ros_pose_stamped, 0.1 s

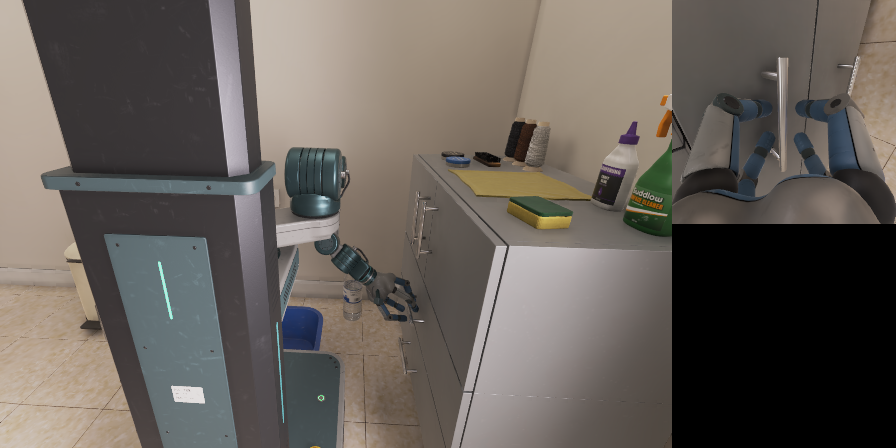R 319 -419 73, -1 -76 -64, 71 45 -54, 49, tips 0 -34 157, 34 0 158, 0 34 157, -31 0 158. Camera -556 -229 715, 92 4 -38, 5 -100 1
pose: {position: {x: 0.3190, y: -0.4186, z: 0.0728}, orientation: {x: 0.348, y: 0.837, z: -0.390, w: 0.159}}
gripper: {position: 0.0492}
thumb: {thumb_x: 0.0000, thumb_y: -0.0342, thumb_z: 0.1572}
index: {index_x: 0.0340, index_y: 0.0000, index_z: 0.1576}
middle: {middle_x: 0.0000, middle_y: 0.0340, middle_z: 0.1573}
ring: {ring_x: -0.0314, ring_y: 0.0000, ring_z: 0.1577}

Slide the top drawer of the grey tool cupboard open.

pose: {position: {x: 0.3191, y: -0.4182, z: 0.0719}, orientation: {x: 0.348, y: 0.838, z: -0.390, w: 0.160}}
gripper: {position: 0.0413}
thumb: {thumb_x: 0.0000, thumb_y: -0.0303, thumb_z: 0.1572}
index: {index_x: 0.0290, index_y: 0.0000, index_z: 0.1576}
middle: {middle_x: 0.0000, middle_y: 0.0290, middle_z: 0.1573}
ring: {ring_x: -0.0254, ring_y: 0.0000, ring_z: 0.1577}
